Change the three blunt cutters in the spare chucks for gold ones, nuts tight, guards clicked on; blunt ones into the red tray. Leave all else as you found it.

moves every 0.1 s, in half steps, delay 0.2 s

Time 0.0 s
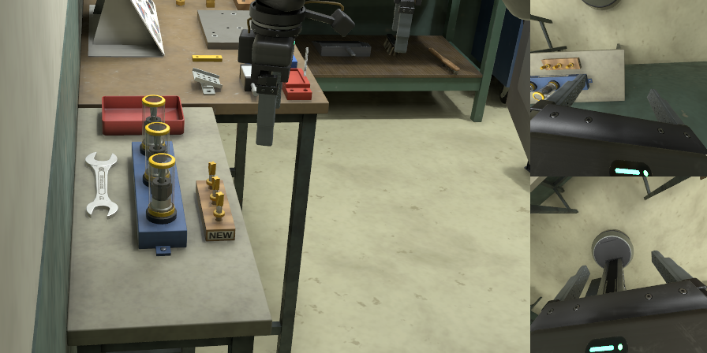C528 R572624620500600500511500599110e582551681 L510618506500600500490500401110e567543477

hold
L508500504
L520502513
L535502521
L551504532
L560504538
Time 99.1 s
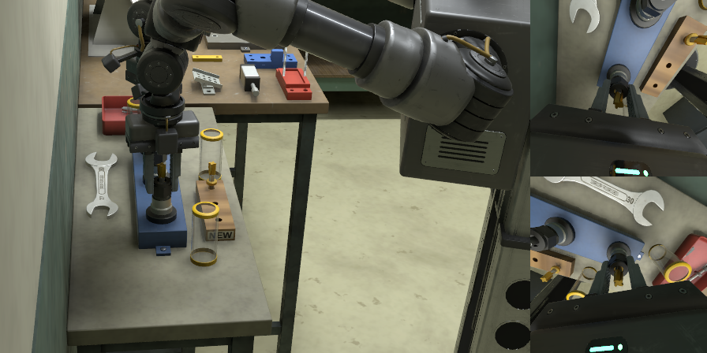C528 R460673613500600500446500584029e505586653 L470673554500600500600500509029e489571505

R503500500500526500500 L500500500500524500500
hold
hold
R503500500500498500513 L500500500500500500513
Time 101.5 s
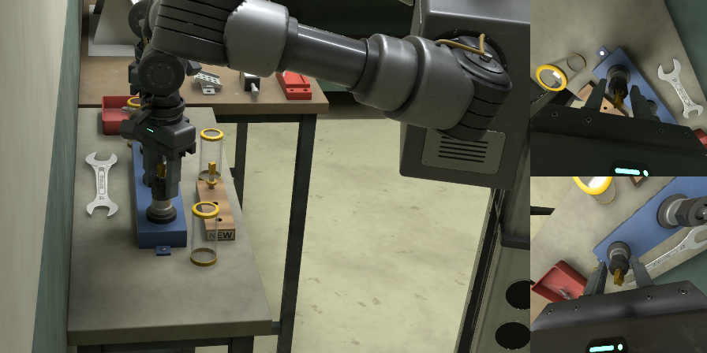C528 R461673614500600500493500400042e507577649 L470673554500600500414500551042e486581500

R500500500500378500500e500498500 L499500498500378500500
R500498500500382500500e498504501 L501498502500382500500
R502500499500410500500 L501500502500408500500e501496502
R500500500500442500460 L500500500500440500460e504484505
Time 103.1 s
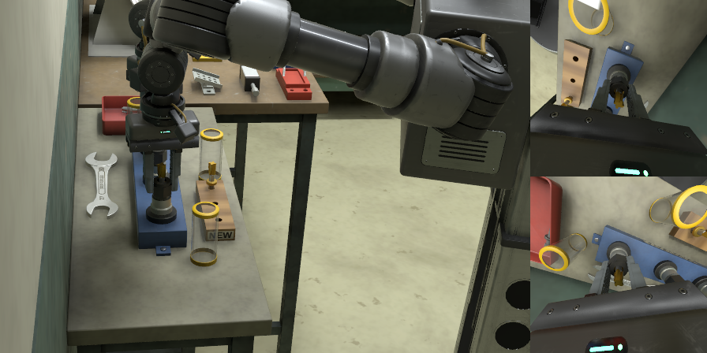C528 R461673613500600500553500415029e505581651 L470673554500600500400500491029e487577501

R500500500498616501500 L499502498500614500500
R500500500498614501500e498510507 L499502498500614500500
R501500502500612500500e502494503 L499502498500614500500
R501500502500614500500e501496502 L499502498500614500500
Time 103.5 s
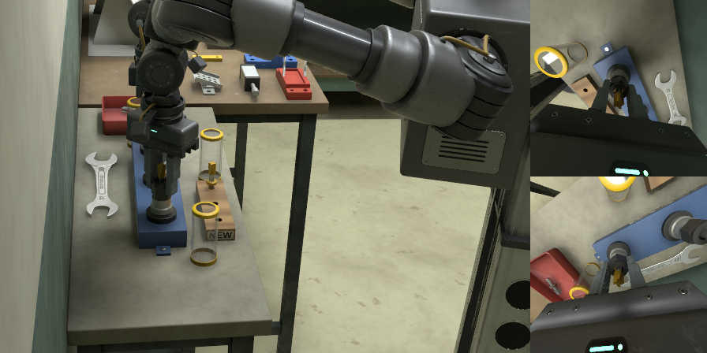C528 R461673613500600500472500404029e504586653 L470673554500600500427500568029e488574503

R501500502500614500500e500500503 L499502498500614500500e504492505
R501500502500614500500e500500503 L497502500500612500500e501500502
R501500502498614501500e501498504 L497502500500614500500
R501500502498614501500e501498504 L497502500501614502500e498506497
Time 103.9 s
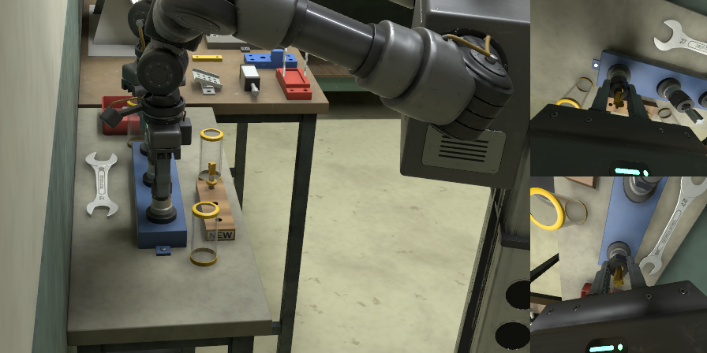C528 R461673613500600500406500466029e504586652 L470673554500600500512500599029e489571504

R501500502500612500500e501498502 L497502500501614502500
R501500502500614500500e501502504 L498502501501614502500
R501500502500614500500e500500503 L498502501501614502500e499506498
R501500502500614500500e501496502 L498502501500614500500
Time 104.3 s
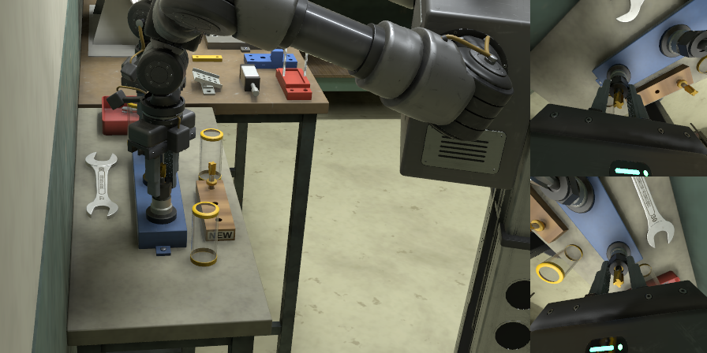C528 R460674613500600500407500537029e504586652 L470673554500600500575500566029e489570505

R501500502500614500500e501498504 L498502501500614500500e499504498
R501500502500606500500e501504504 L498502501500606500500e497510492
R501500502500570500500 L498500501500570500500
hold
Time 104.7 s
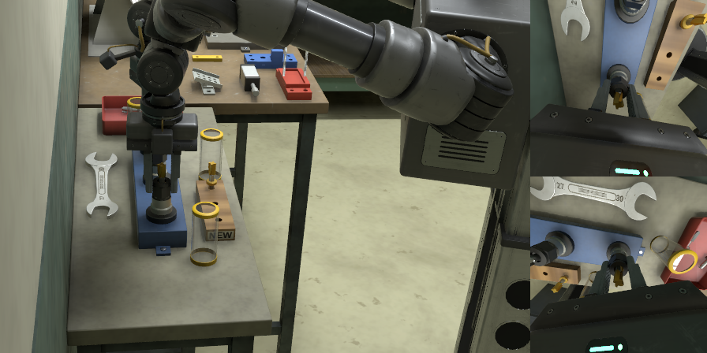C528 R460674613500600500465500594029e504586652 L470673554500600500599500489029e488572504

hold
hold
R503500500500500500513 L500500500500500500513
hold
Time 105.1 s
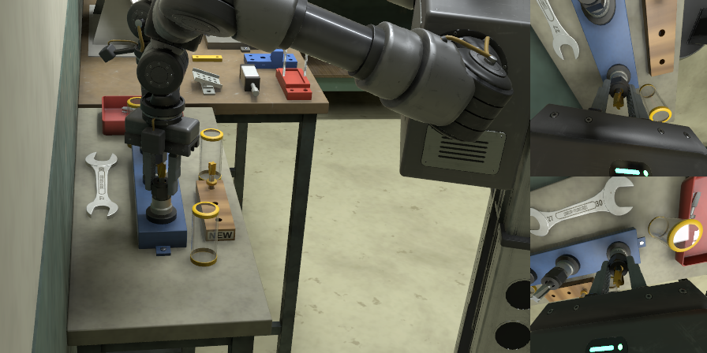C528 R460674613500600500485500599029e504587653 L470673554500600500595500469029e488572504

hold
L501500502
R500500500500472500500 L500500500500472500500
R500500500500424500500e504478492 L500500500500426500500
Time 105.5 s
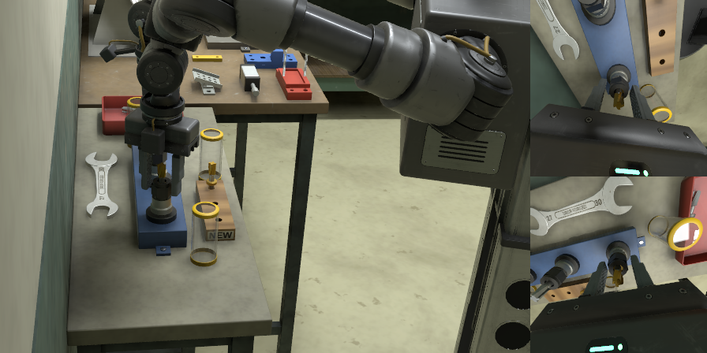C528 R461674614500600500485500599042e504587653 L470673554500600500595500469042e488572504

R500500500500392500500 L500500500501392502500
R500498500500380500500 L500500500501380502500
R500498500500378500500 L500500500500378500500
R502500499500378500500e508468484 L501500502500378500500e495516494
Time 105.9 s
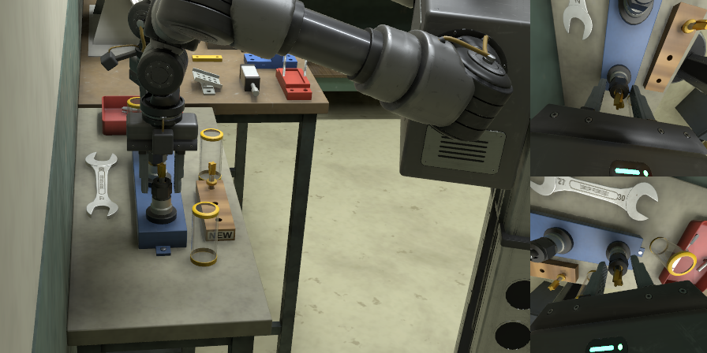C528 R461674614500600500426500567042e505582651 L470673554500600500593500536042e487576502

R500500500500376500500 L501500502500376500500
R500498500500378500500e504488495 L502500499500378500500
R502500499500378500500e500500500 L502500499500378500500
R500500500500378500500e500502503 L500500500500378500500
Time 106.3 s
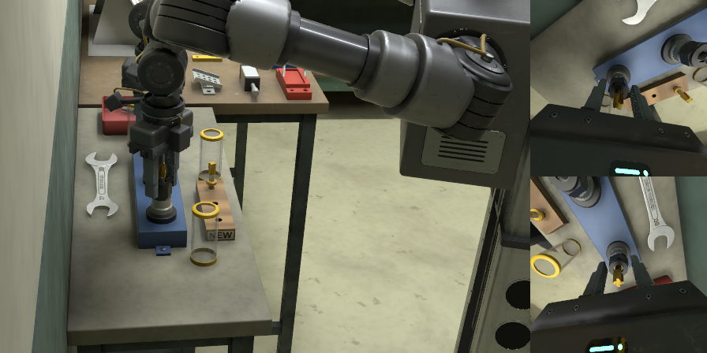C528 R461673614500600500401500484042e507577648 L470673554500600500531500595042e486580500

R500500503500380500500e500502503 L500500503500378500500e498504501
R500500500500380500500e501500502 L500500500500378500500e501494504
R500500500500378500500e500498497 L500498500500378500500
R500498500500378500500e500498500 L502500499500380500500e500504497
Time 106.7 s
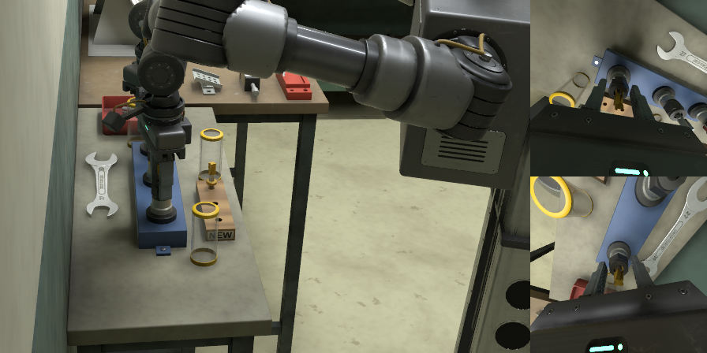C528 R461674614500600500461500408042e506577649 L470673554500600500436500576042e486581500

R500498500500404500500 L500502500500406500500e502490506
R500500500500450500500 L500500500500450500500
R500500500500486500460 L501498502500484500460
R501500502500498500460 L501500502500498500460
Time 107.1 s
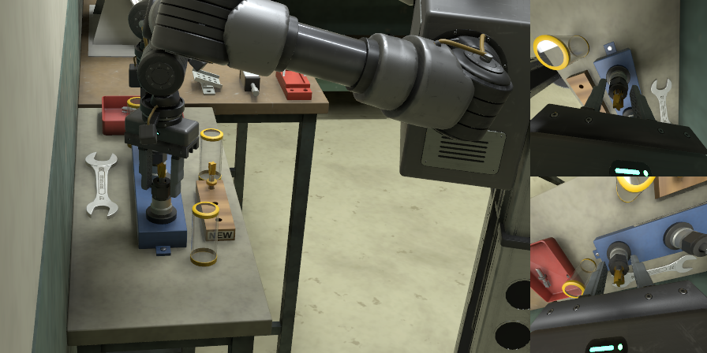C528 R461674613500600500515500401042e507576648 L470674554500600500405500532042e486580500

R500500500500500500460 L500500500500502500460
R500500500500500500467 L500500500500500500462
L500500500500500500500
hold
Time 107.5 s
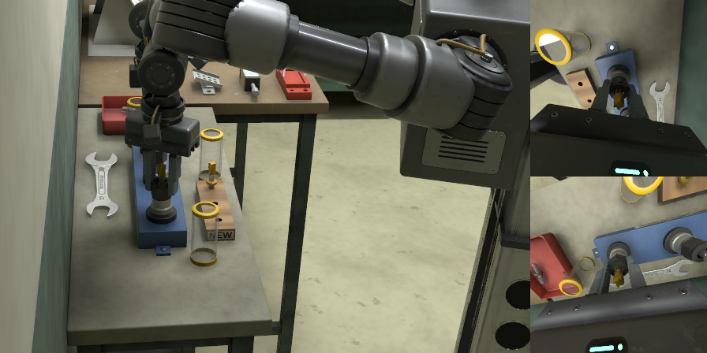C528 R461674613500600500516500401029e507576648 L470673554500600500405500531029e486580500

R500500500500528500500 L500500500500526500500
R500500500500574500500 L500500500500572500500
R500500500500604500500 L500500500500606500500
R500500500500616500500 L500500500500616500500e504482509
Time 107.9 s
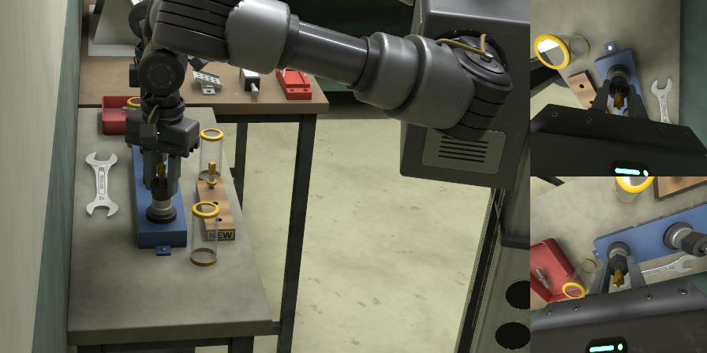C528 R461674613500600500491500400029e506578649 L470674554500600500415500552029e486580500

R498500501500618500500 L500500500500618500500
R500500503500620500500 L500500500500620500500
R500500503500618500500 L500500500500618500500e506478511
R500500503500618500500e499508506 L500500500500618500500
